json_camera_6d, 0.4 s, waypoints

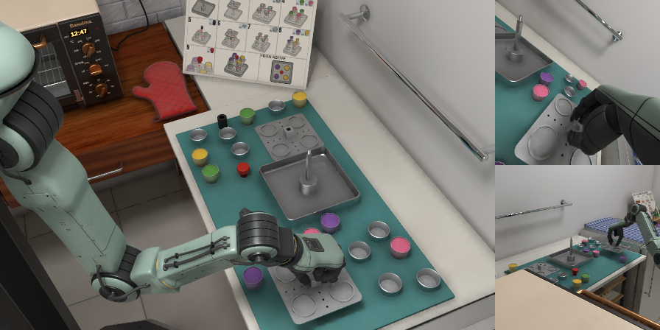R 141 233 1126, 6 69 72, 93 -30 21, 18, tips 20 38 148, 31 75 150, 8 75 150, -13 50 68. Camera 1866, -6 -69 -72
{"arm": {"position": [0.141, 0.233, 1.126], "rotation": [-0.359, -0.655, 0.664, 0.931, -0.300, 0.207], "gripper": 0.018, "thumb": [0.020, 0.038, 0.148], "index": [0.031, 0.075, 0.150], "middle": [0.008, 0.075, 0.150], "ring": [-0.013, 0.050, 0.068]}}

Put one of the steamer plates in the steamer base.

{"arm": {"position": [0.138, 0.142, 1.105], "rotation": [-0.360, -0.657, 0.663, 0.931, -0.298, 0.210], "gripper": 0.004, "thumb": [0.023, 0.064, 0.139], "index": [0.029, 0.060, 0.145], "middle": [0.007, 0.062, 0.145], "ring": [-0.014, 0.052, 0.067]}}
